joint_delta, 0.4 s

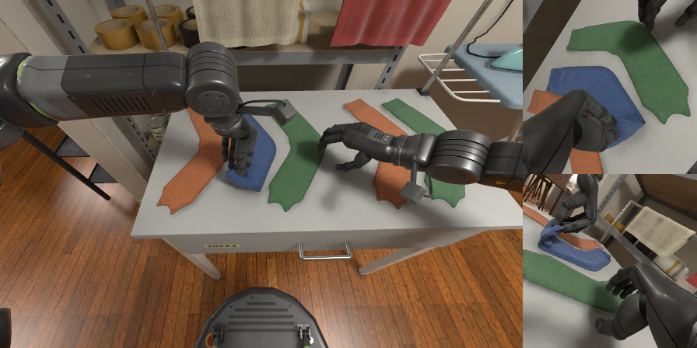R joints 132 69 -142 124 -117 3 -154, 474 -173 863, 29 35 -89, 58 68 45, 47, tips 15 16 125, 21 78 125, 4 78 125, -12 78 122, -28 80 110. L joints 109 29 -93 111 85 -82 66, 430 42 877, -35 12 -93, -88 29 37, 0, tips 17 -38 125, 22 -52 126, 8 -49 126, -13 -47 122, -28 -49 109. Torso joints 181. Base. Head 0 46. Camera 154 -1 1251, 57 0 -82, 0 -100 0

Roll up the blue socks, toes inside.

R501500500500500500500500t500500500i500501500m500500500r500499500l500500500 L479455498386560473424500t503463480i497523489m497511494r500499500 B500500500
